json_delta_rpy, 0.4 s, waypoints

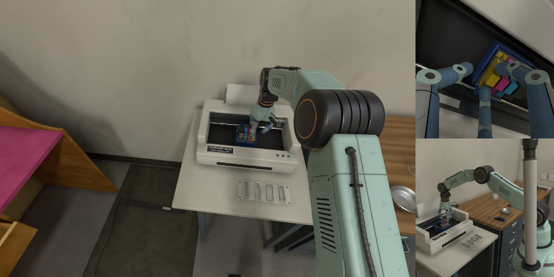R 617 76 132, -2 1 -100, -1 100 1, 37, tips 0 -27 146, 23 14 147, -22 13 146. Base. Camera 49 220 751, 62 8 -78, 13 -99 0

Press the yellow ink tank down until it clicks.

{"arm": {"position": {"x": -5.0, "y": 6.6, "z": 41.3}, "rotation": {"roll": -0.3, "pitch": -0.2, "yaw": -6.6}, "grip": 0.35, "thumb": {"thumb_x": 0.0, "thumb_y": -5.7, "thumb_z": 0.0}, "index": {"index_x": 5.9, "index_y": 2.7, "index_z": -0.7}, "middle": {"middle_x": -7.1, "middle_y": 3.7, "middle_z": 0.3}}, "base": {"forward": 0.1, "left": 0.6, "turn_left": 0.0}}
